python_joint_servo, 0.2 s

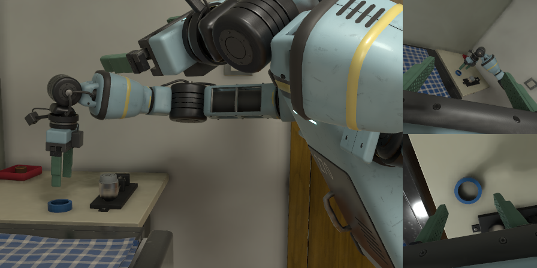R joints 111 32 -72 57 -106 96 29, 670 -317 930, 7 -3 -100, -11 -99 2, 75. L joints 41 96 12 129 -37 23 -6, 447 242 1247, 59 -80 -7, -71 -56 42, 110. Torso joints 390. Base. Camera 417 993 1248, -6 -98 -16, -100 6 0
right.servo_j([1.943, 0.556, -1.249, 0.991, -1.852, 1.674, 0.507])
right.gripper.move(0.075)
left.servo_j([0.724, 1.675, 0.210, 2.246, -0.638, 0.402, -0.103])
left.gripper.move(0.110)
torso.move(0.390)
base.move(0.000, 0.000, 0.000)

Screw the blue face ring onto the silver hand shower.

right.servo_j([1.934, 0.477, -1.266, 0.824, -1.846, 1.667, 0.410])
left.servo_j([0.726, 1.674, 0.209, 2.247, -0.639, 0.402, -0.102])
